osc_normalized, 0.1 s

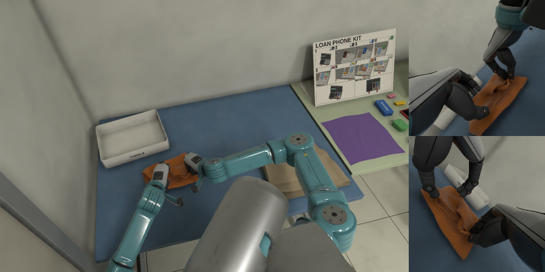R 611 -111 836, 27 2 -96, 96 7 27, 0, tips 16 36 125, 21 53 126, 5 50 126. L 611 -6 871, 35 -21 -91, -78 47 -41, 41, tips 15 -19 124, 21 -75 125, 4 -74 125. Base. Camera -5 146 1781, 59 -32 -75, -53 -85 -6

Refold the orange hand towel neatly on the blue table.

[0.000, 0.000, 0.000, 0.000, 0.000, 0.000, 1.00, 0.000, 0.000, 0.000, 0.000, 0.000, 0.000, 0.000, 0.000, 0.000, 0.000, 0.000, 0.000, 0.000, 0.000, 0.000, 0.16, 0.000, 0.000, 0.000, 0.000, 0.000, 0.000, 0.000, 0.000, 0.000, 0.000, 0.000, 0.000]
